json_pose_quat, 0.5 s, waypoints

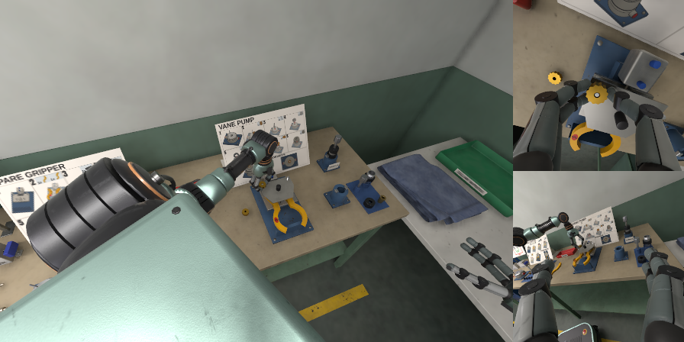R 600 -176 1147, 16 97 -16, 92 -21 -33, 126, tips 0 -75 146, 12 74 147, -12 74 147. L 494 416 970, 0 0 -100, 99 -10 0, 21, tips 0 19 145, 12 -19 147, -12 -19 146. Base. Head 46 51. Camera 108 55 1701, 44 45 -77, 72 -70 0
{"right": {"position": [0.600, -0.176, 1.147], "rotation": [0.497, -0.654, -0.388, -0.418], "gripper": 0.126, "thumb": [0.000, -0.075, 0.146], "index": [0.012, 0.074, 0.147], "middle": [-0.012, 0.074, 0.147]}, "left": {"position": [0.494, 0.416, 0.970], "rotation": [0.001, 0.742, 0.670, 0.003], "gripper": 0.021, "thumb": [0.000, 0.019, 0.145], "index": [0.012, -0.019, 0.147], "middle": [-0.012, -0.019, 0.146]}, "base": [0.000, 0.000, 0.000], "head": [0.799, 0.883]}

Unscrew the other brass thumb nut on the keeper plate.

{"right": {"position": [0.600, -0.177, 1.147]}, "left": {"position": [0.494, 0.416, 0.971], "rotation": [0.001, 0.778, 0.629, -0.001], "gripper": 0.026, "thumb": [0.000, 0.022, 0.145], "index": [0.012, -0.022, 0.147], "middle": [-0.012, -0.022, 0.147]}}
